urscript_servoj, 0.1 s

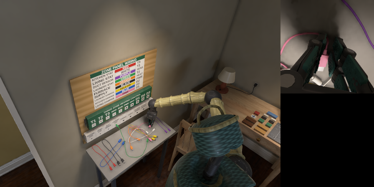R joints 99 26 56 84 -76 -62 -87, 829 -101 28, -2 1 -100, -66 -75 1, 16. Torso joints 676. Camera -235 454 1332, 72 -29 -63, -34 -94 5
servoj([1.7327, 0.4517, 0.9760, 1.4722, -1.3182, -1.0762, -1.5144])
rq_move(218)
set_torso([0.676])

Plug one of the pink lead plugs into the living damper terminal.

servoj([1.7324, 0.4479, 0.9682, 1.4698, -1.3140, -1.0683, -1.5141])
rq_move(221)
set_torso([0.675])
